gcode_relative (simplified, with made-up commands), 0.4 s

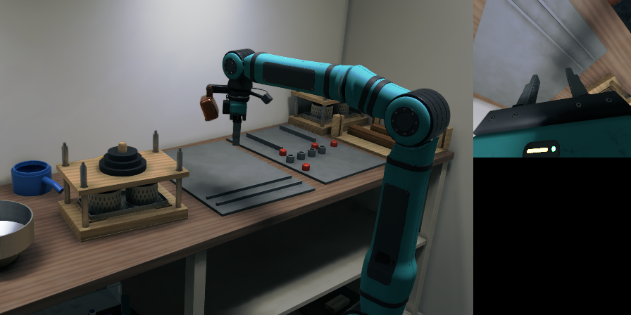R 542 214 168, 0 0 -100, -92 39 0, 52. Base. Camera -971 903 749, 85 -39 -36, -40 -92 6

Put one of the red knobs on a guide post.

G91 G1 X19.0 Y-92.0 Z-23.6 A0.0 B0.4 C0.0 S44.8
